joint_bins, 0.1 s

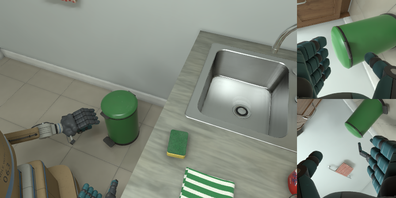R joints -13 22 118 93 -53 149, 416 -128 513, 51 82 -24, -72 26 -64, 118, tips 0 -74 181, 43 70 184, 14 70 184, -14 70 184, -43 70 184. L joints -21 5 111 -23 -10 22, 448 341 396, 91 16 -39, -41 12 -90, 88, tips 0 58 180, 43 -56 183, 14 -56 183, -14 -56 183, -43 -56 183. Torso joints 174. Camera 477 -531 1550, 24 60 -76, 93 -38 0

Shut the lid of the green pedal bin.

done
